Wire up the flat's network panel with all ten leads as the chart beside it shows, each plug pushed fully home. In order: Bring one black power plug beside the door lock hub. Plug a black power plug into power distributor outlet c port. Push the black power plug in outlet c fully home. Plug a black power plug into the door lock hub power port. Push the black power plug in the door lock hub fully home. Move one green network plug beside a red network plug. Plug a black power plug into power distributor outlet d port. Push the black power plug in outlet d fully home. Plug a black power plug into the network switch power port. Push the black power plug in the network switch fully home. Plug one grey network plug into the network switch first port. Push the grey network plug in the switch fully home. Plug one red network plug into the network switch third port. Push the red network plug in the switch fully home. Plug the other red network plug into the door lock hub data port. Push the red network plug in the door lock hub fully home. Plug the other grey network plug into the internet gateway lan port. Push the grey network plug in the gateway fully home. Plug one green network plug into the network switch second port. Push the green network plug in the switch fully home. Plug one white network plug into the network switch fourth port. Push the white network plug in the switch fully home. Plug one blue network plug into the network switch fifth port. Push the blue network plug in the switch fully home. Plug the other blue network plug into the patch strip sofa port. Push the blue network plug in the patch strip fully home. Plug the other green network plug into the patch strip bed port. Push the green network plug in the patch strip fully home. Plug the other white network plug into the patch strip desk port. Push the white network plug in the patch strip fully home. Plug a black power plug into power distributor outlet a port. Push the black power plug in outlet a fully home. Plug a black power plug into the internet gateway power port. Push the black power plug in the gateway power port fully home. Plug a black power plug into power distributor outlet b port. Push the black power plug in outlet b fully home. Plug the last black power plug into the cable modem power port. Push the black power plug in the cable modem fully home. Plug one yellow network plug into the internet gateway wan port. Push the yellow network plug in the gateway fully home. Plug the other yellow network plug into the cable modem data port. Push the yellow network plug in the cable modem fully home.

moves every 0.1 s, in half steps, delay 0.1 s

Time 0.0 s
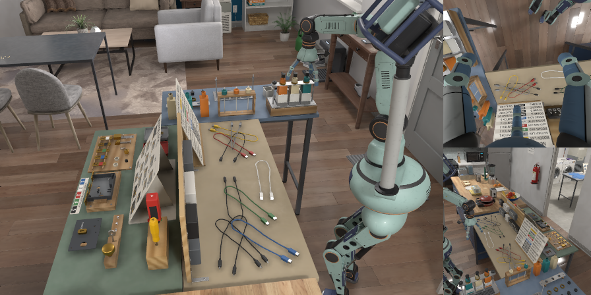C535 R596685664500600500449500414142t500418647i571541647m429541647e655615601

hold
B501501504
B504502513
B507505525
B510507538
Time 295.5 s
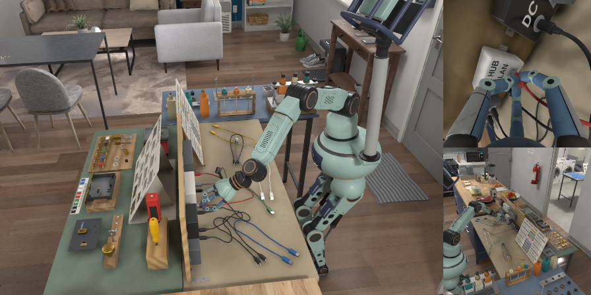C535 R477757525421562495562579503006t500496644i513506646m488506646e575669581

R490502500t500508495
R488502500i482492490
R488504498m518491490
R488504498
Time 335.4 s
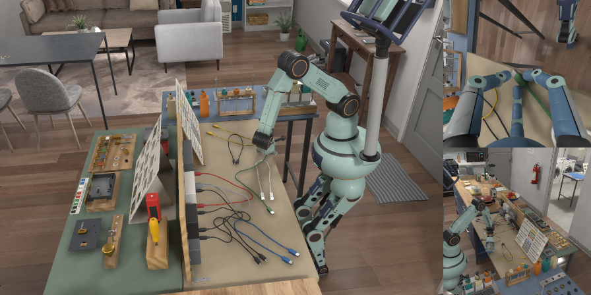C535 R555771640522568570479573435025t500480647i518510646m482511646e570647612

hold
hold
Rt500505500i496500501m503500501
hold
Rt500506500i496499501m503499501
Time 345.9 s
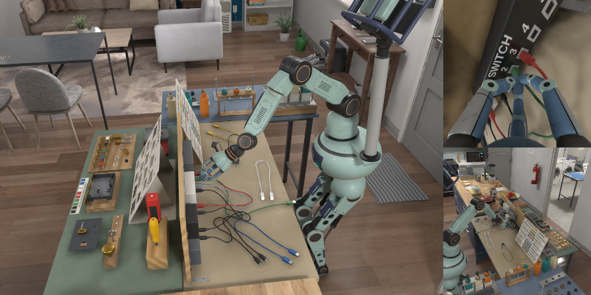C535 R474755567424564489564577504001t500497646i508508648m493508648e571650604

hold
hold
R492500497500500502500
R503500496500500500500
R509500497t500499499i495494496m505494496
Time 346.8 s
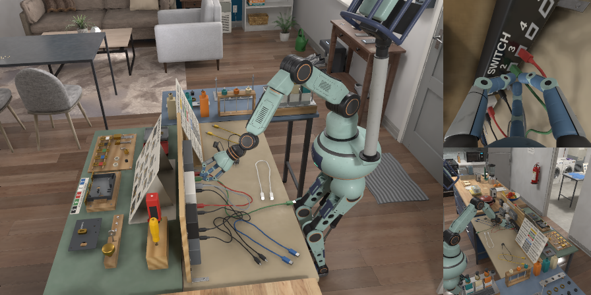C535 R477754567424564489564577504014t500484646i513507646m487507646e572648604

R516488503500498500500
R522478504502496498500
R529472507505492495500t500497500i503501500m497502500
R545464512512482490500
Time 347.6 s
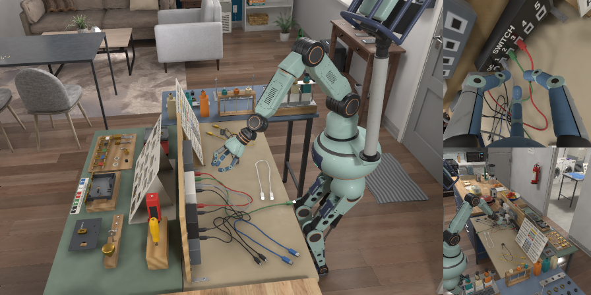C535 R493743571435574482568567530027t500479647i518510647m481511646e583634612

R540486515508470491500
R534494512505476493500
R527498509503482494500
R513500506503490496500
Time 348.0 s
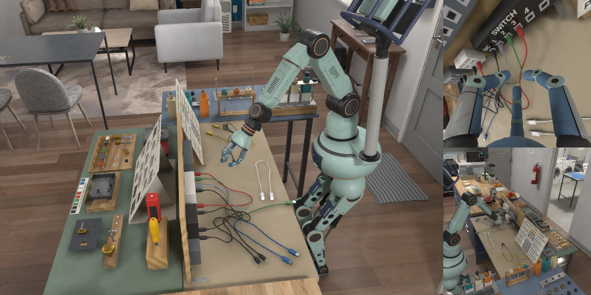C535 R501740574444579474563561548027t500479647i518510647m481511646e589628619

hold
R500502500
hold
hold
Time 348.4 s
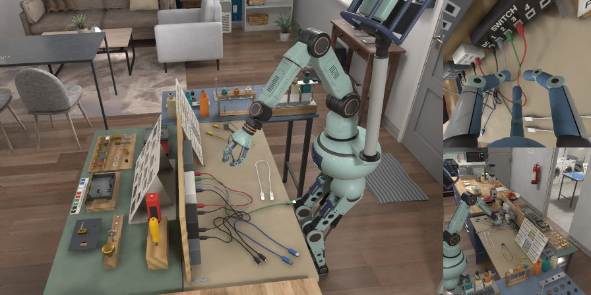C535 R502740574445579472562560550027t500479647i518510647m481511646e590627620

R523504473489490492500
R543506453482480485500
R550508468490470488500
R552512495499460494500
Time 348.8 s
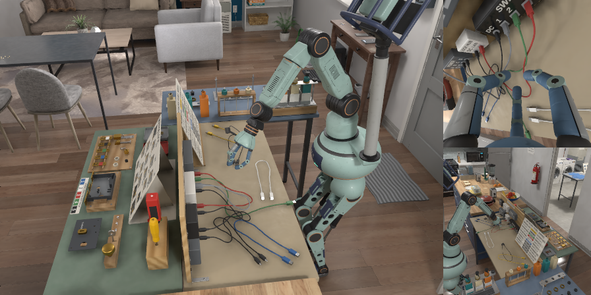C535 R510741567456580460559560554027t500479647i518510647m481511646e590627620

R557518510500450498500
R565524513498444500500
R569530510493442503500
R570538508489440504500
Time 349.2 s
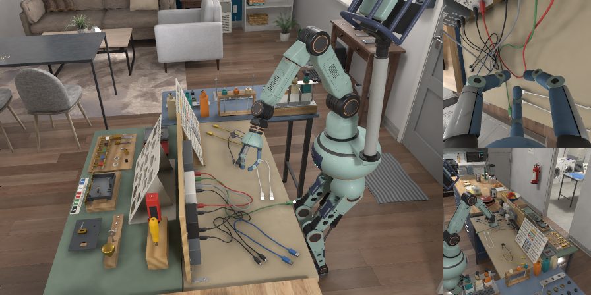C535 R525746569475579445533561572027t500479647i518511647m481511646e589627624

R562546505485442507500
R557556502481448507500
R541558499481462505500
R523552496486476502500
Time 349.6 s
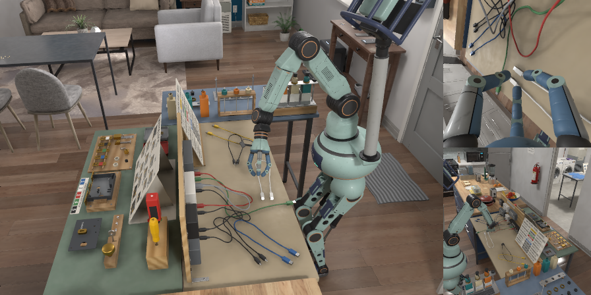C535 R536755569493571430505570571027t500479647i518511647m481511646e581632625

R513540494492486499500
R505528493498494498500
R501516496500498498500
R500506500500500498500
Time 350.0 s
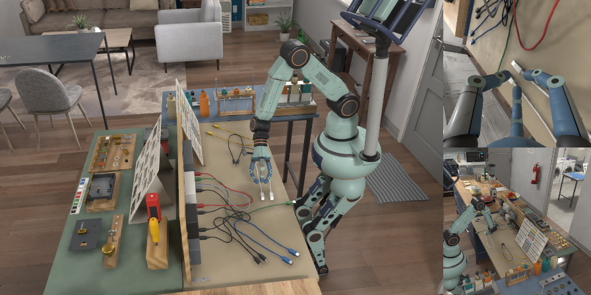C535 R539763567500568427499573568027t500479647i518511647m481511646e572641623

hold
hold
R500500486t500499500i501501500
R500504474
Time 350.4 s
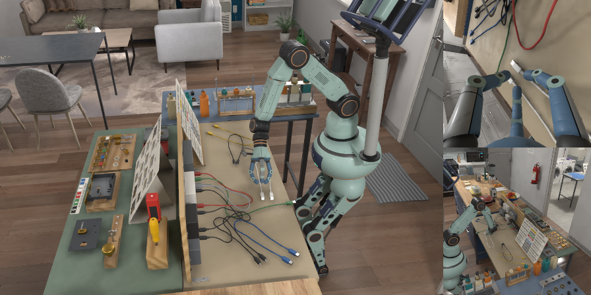C535 R539763567500568427500573568027t500479647i518511647m481511646e572641623

R502512466502500500500
R500518464
R501522470
R501526480500498498500
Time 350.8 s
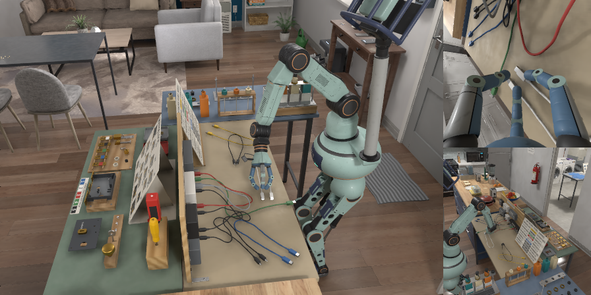C535 R539766560500569427499573569028t500478647i519511647m481511646e571643619

R500522488
R499520494
R500514498
R500510500
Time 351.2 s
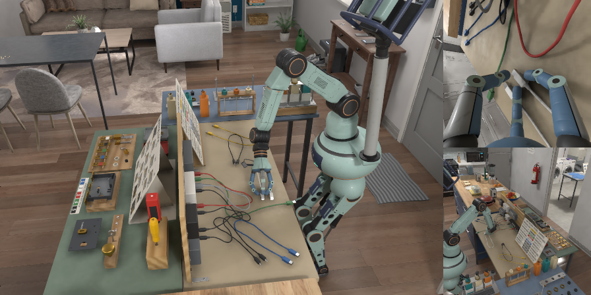C535 R539771557501569427500573569028t500478647i519511647m481511646e568647616

R500506500
R500504500502500500500
Rm499501501
Rt500505500i496499501m504499501
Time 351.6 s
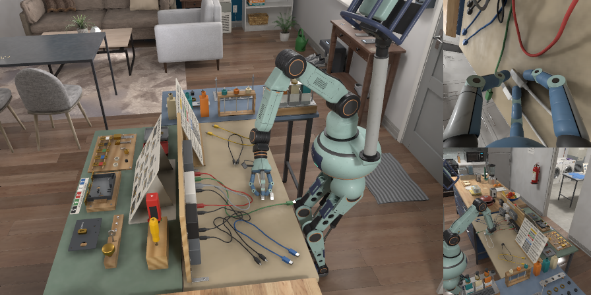C535 R539772557501569428499572569027t500478647i519509646m481509646e568648616

hold
Rt500505500i496499500m505499500
Rt500505500i495498500m505498500
Rt500505500i495498500m505498500
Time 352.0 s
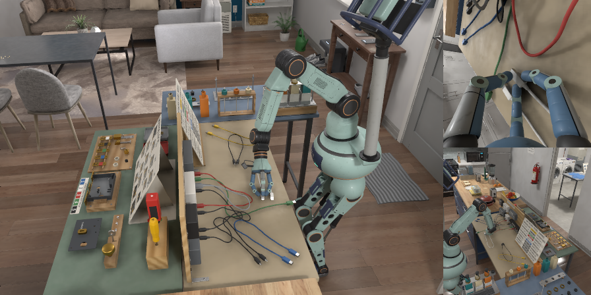C535 R539772557501569428499572569018t500483647i515508647m485508647e568648616

Rt500505500i499501500m500501500
Rt500505500
Rt500505500i500502499
Rt500505500
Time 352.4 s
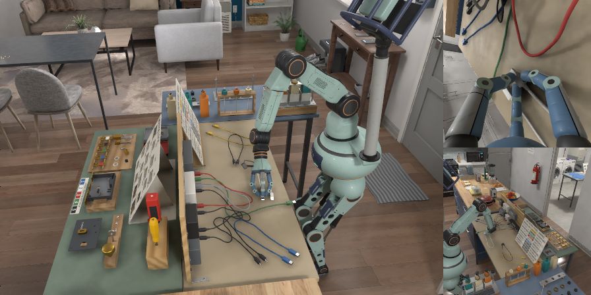C535 R539772557501569428499572569013t500490647i515507647m485507647e568648615

Rt500505500
Rt500503498i495498498m505498498
Rt500507495i488494494m512494494
Rt500504497i492496496m508496496
Ri492496496m508496496
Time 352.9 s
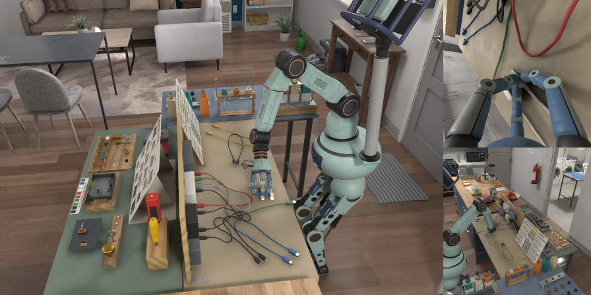C535 R539772557501569428499572569009t500494646i514507646m487507646e568648615

Rt500503498i491496495m510496495
Rt500504498i489496495m511496495
Rt500505497i488495494m512495494
Rt500506497m513495494
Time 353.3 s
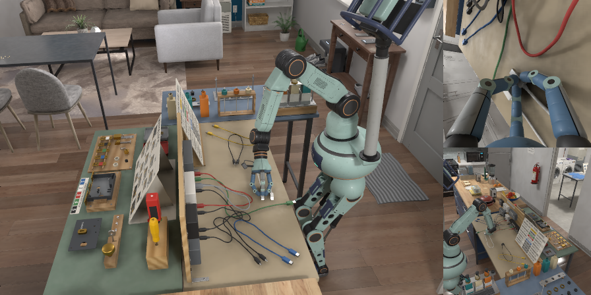C535 R539772557501569428499572569007t500494645i513506646m487506646e568648615

R498498500t500507496i486494493m514494492
R498494500500502502500i485494492m515494492
R498490500t500507496m516493491
R500486500
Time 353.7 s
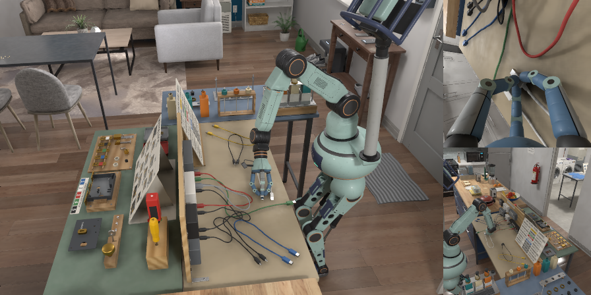C535 R539771557500569428499572569006t500496644i513506646m487506646e568647616

R502478500t500506497m515494492
R502470500
R500466500498500502500
R500462502497500504500t500505498
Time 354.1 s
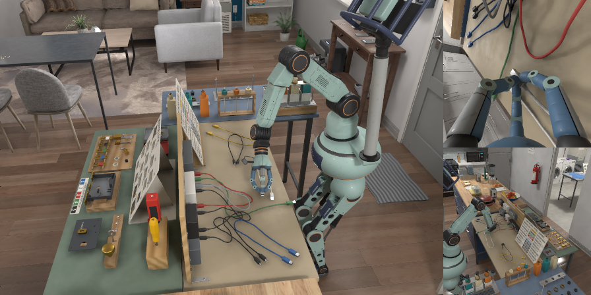C535 R539766557500569428499572569006t500496644i513506646m487506646e571644617

R503442505502506502500
R504420511509514497500
R503410529514526492500
R498414546518538489500i484495492m516495492
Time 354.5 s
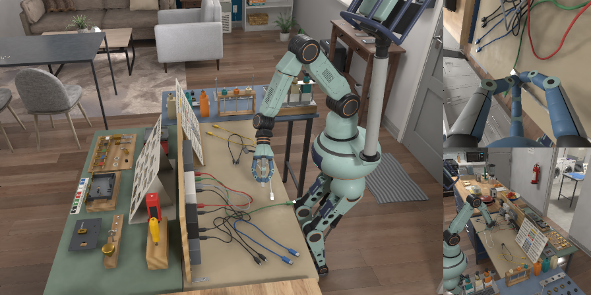C535 R539752560494571430505570571006t500496645i513506646m487506646e581634620

R476438557518548487500
R453466559517552487500
R436488552517556487500
R430498543514558490500
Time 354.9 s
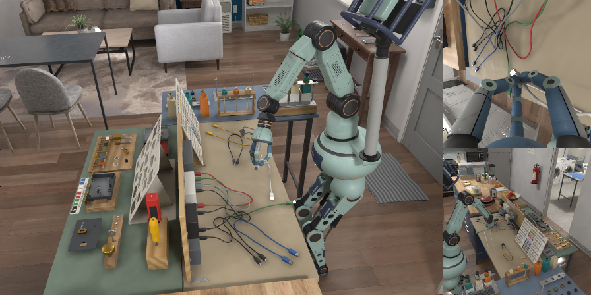C535 R532740572478581445538559572006t500496645i513507646m487507646e596623627

R427506534509556495500
R426510530506556499500
R446510519506540503500
R468506509507520507500t500503498m517495491
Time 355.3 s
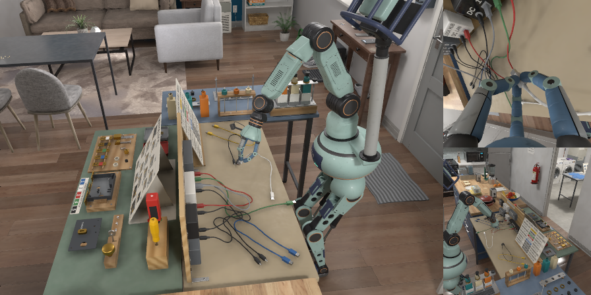C535 R516741580462585462566553553006t500496645i513507646m487507646e594624626

R479506506507512509500
R481506505506512511500
R479506505507512509500i483495491
R481508507507512507500
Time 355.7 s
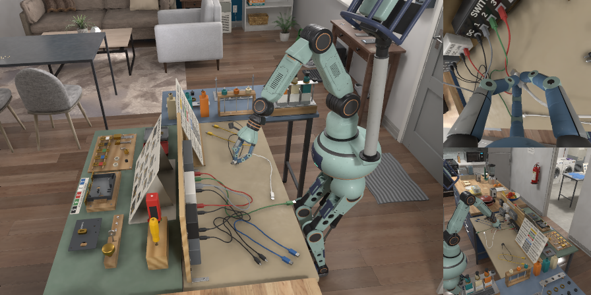C535 R511742582453583471567555549006t500496645i513507646m487507646e593625624

R480506509507512509500
R462512510503520517500m517495490
R435520511500534526500t500503499
R415530510489542527500
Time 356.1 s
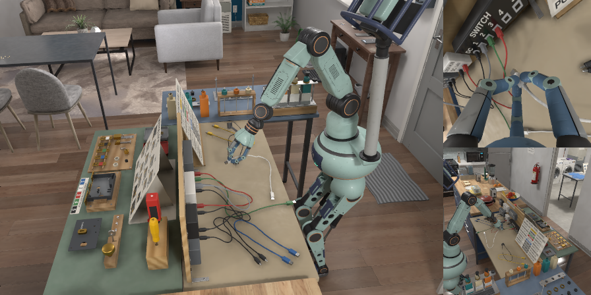C535 R503745584442579481568560542006t500496645i513507646m488507646e590627621

R409536511480542521500i483496491m516495491
R415536510477536516500
R430532504480526513500t500502498
R445528501486516510500m517495491
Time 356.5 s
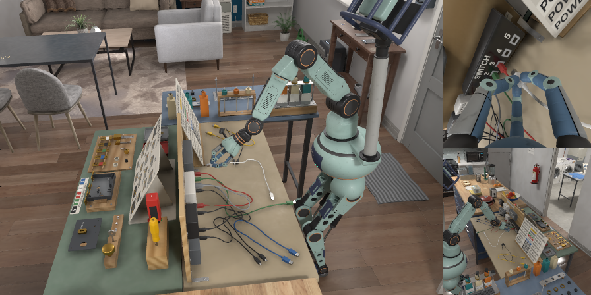C535 R484752586427568490566574513006t500496645i513507646m487507646e578638616

R459524501495508507500t500502499
R470518499
R480512499
R490508500t500502499
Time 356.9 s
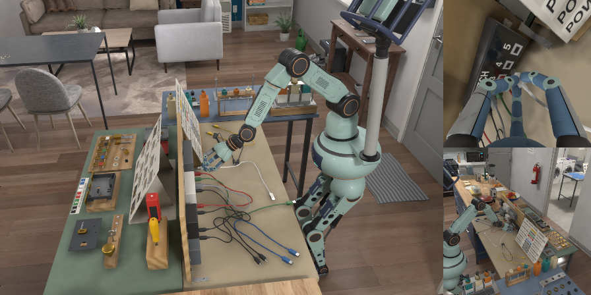C535 R475756586424564491564576506006t500496645i513507646m487506646e570646613

R496502499m517496491
hold
hold
R500500500500500502500
R496500499501502506500
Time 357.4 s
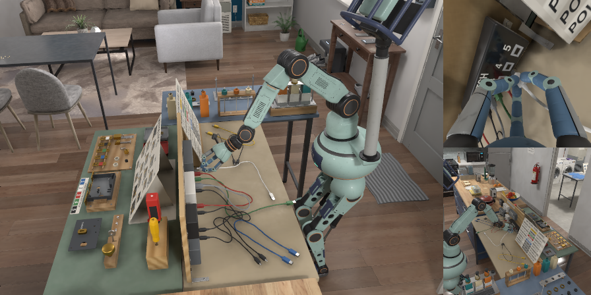C535 R474757586424564491564577506006t500496645i513507646m488507646e569647613

R492498497503502509500
R489498496
R488498498
R490500500i482496491
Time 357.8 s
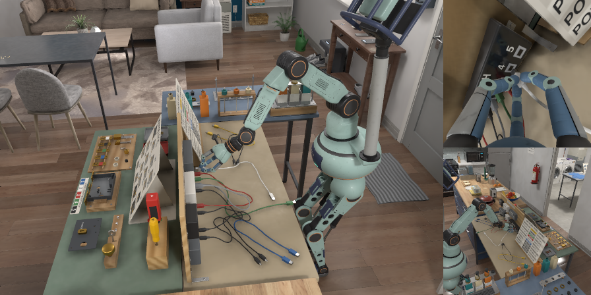C535 R473757586421561492561579507006t500496645i513507646m488507646e569648612

R492500501
R494500501
R494500499
hold
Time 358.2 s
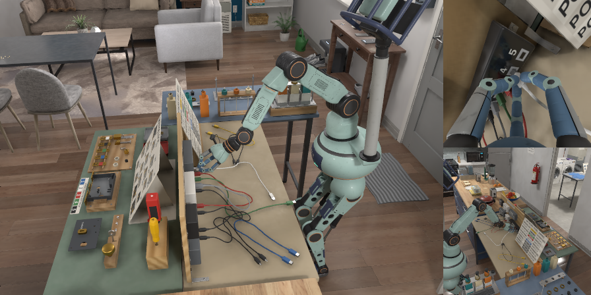C535 R471757586421561493561579506006t500496645i513507646m487507646e568649612

Rt500501500m518496491
hold
hold
R494500499t500503498i478494487m521494487
R490502498i478493487m522494487
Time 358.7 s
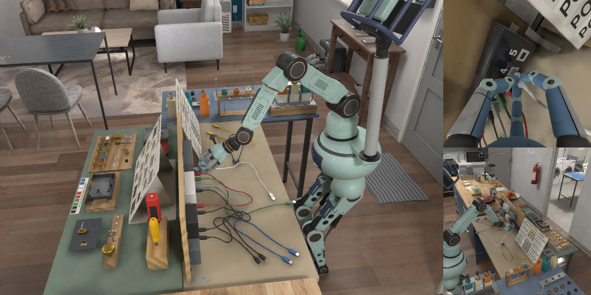C535 R471756586421561493561579506006t500496645i513507646m488507646e568649612

R490502500t500510494i483490490m517491490
R488502500
R488502498t500509495m517491490
R490502498
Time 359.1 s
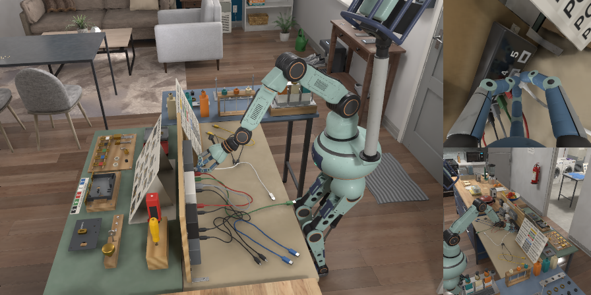C535 R469757586421561492561579507005t500498643i513506646m488507646e567650612

R490504498
R488504498
hold
R492504499t500506496
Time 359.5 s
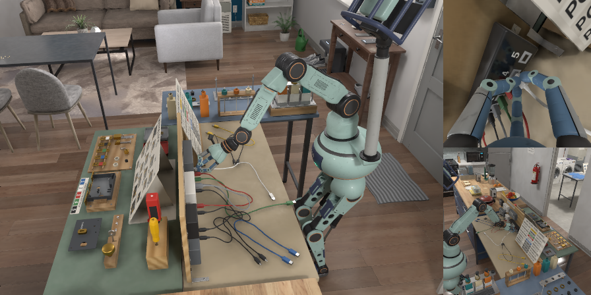C535 R469756586421561492561579507004t500499643i513506645m488507646e567650612

R498502500t500501499i487494494m512493494
R502500500t500492502i495499498m504498498
R502500500t500486504i501503501m499502501
R506500501t500485504m498503501
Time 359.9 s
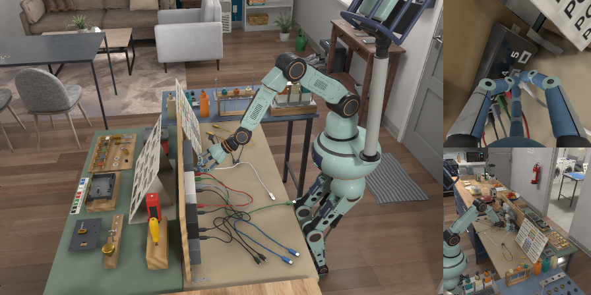C535 R469756586421561492561579506007t500495644i514505646m487506646e567650612

R526496502t500491502i501504501
R544492505m499503500
R534492504m500501500
hold
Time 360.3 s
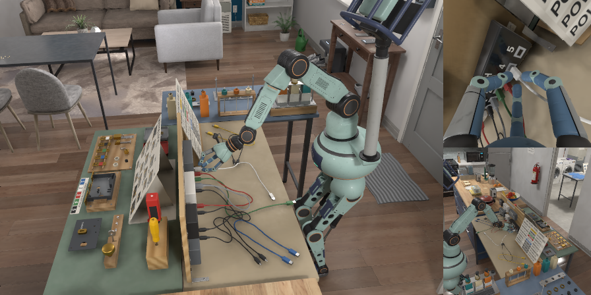C535 R475755586421561492560579506019t500483647i515509647m485509647e570647613

Ri500499500m500499500
hold
Rt500505500i495497500m504497500
R498502502
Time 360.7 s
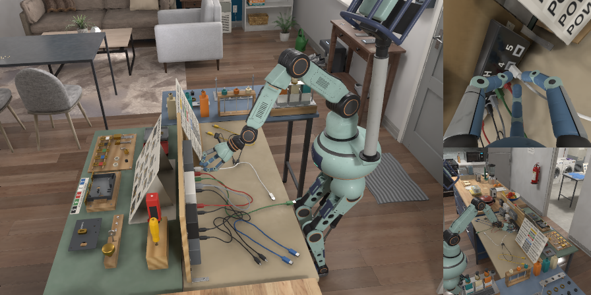C535 R476755586421561492561579506018t500483647i515509647m485508647e571646613

R494502501t500505500i495497500m505498500
R494504501t500505500i495497500m505497500
R496504501t500505500i495497500m505497500
R496504499500500502500t500505500i495497500m505497500
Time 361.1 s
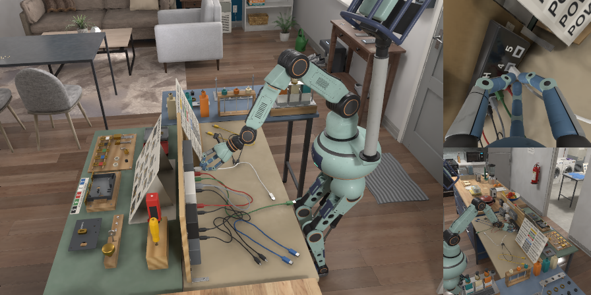C535 R475756587421561492561579506005t500490647i509505647m491505647e570646613

R496506499t500505500i495497500m505497500
R494502499t500511494i486492491m514492491
R490498498t500508496i490494494m510495494
R484496497i490494494m510494494
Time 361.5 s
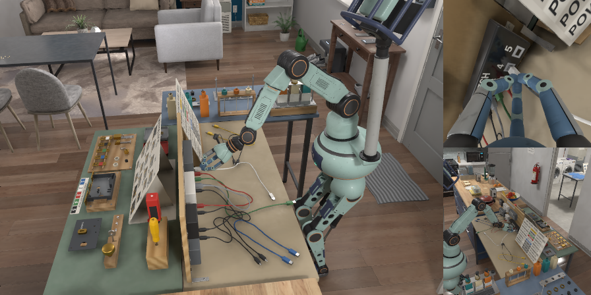C535 R475756586421561492560580507000t500494647i507504648m493504648e569647613

R480494497t500506497
R478494498
R476496498
R480498499
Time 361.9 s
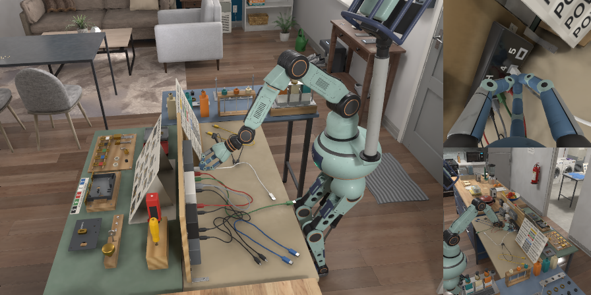C535 R473755586421561492561579507000t500495646i507506648m492506648e569648613

R480496499i489492494
hold
R480498497
hold
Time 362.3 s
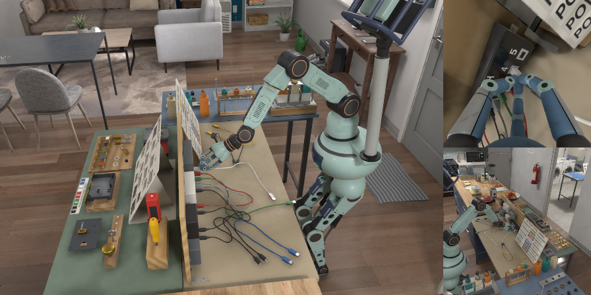C535 R473755586421561492561579507000t500496646i507507648m492507648e569647613

hold
R492500499500500502500
R502502500t500504498
R508502501t500500499i494493495m506494495
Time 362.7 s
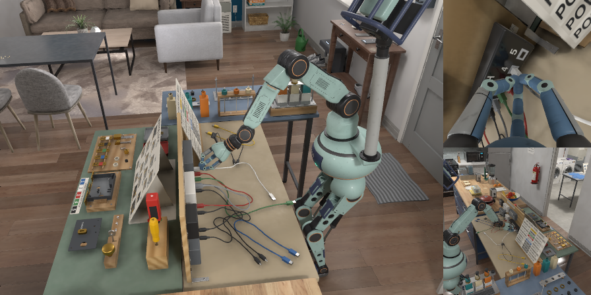C535 R473755586422561492561579506000t500496646i506506648m492506648e569647613

R510500502t500492500i503500497m498500497
R512496502t500488500i509504498m492504498
R512492500t500489501m492505500
R512488500
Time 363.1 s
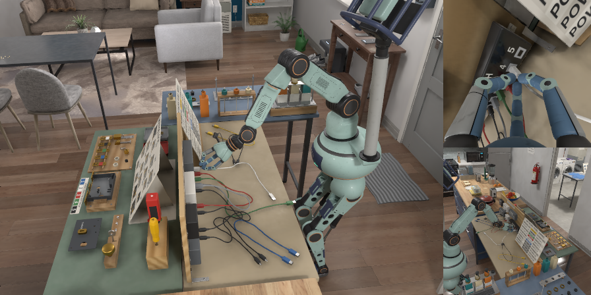C535 R475754586421561492561579506014t500484646i512507646m487507646e571646613

R516486501500498498500t500497500
R525480498501496496500
R536474494503492496500t500497500i504502500m497502500
R556468483508484491500t500497500
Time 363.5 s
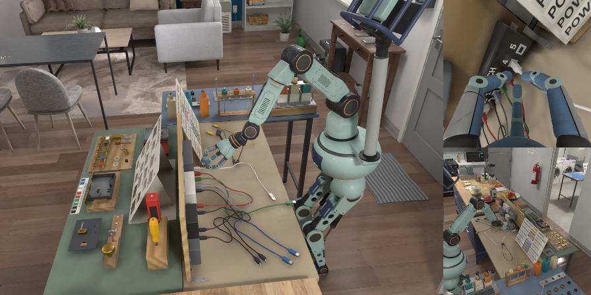C535 R481750586422562490562578509021t500481647i516509646m484509647e575640614

R570464471511474486500m497501500
R585468454512462480500
R592474437510456475500
R590482424503456468500
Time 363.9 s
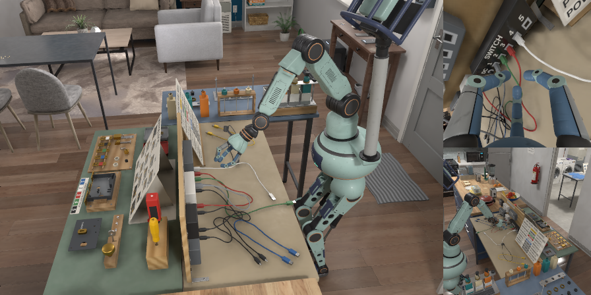C535 R496744578433572480566570529027t500479647i519511646m482510647e584632617

R581492420495460461500
R571496419494458462500
R565496416497448469500
R559498419499442480500
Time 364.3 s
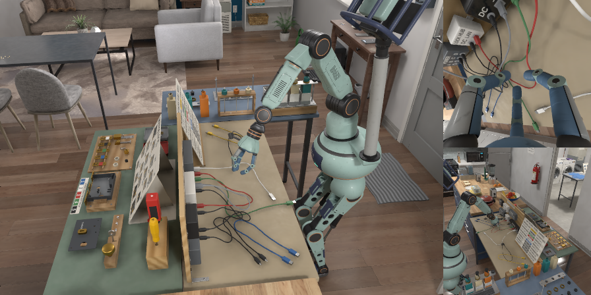C535 R514743560463585462569553550027t500479647i519511646m481510647e590628617

R554502420500438486500
R550504419498436489500
R544504420495438491500
R542506418493438495500
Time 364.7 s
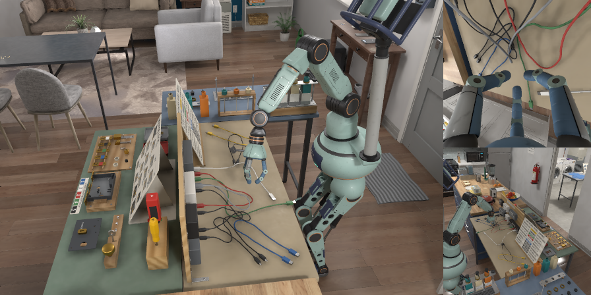C535 R527743542491587451544547576027t500479647i519511646m481510647e587632612

R540508418490438496500
R539510415487438496500
R535512415485440495500
R533514414482440499500
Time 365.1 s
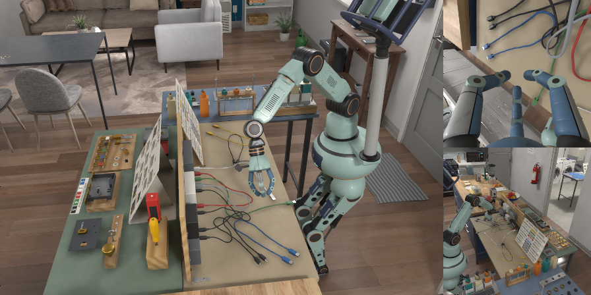C535 R537745524518583448507552585027t500479647i519511646m481510647e581640603

R532518410478440500500
R530522408475444502500
R528528405473446503500
R526538407473448505500
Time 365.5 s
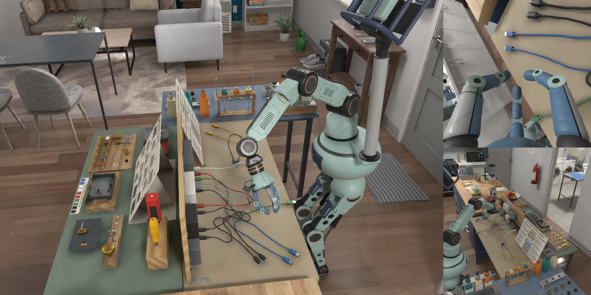C535 R544749505540575448471564571027t500479647i519511646m481510647e575656590

R523548415475454506500
R521550435481468505500
R518548454485480504500
R513538474492492501500
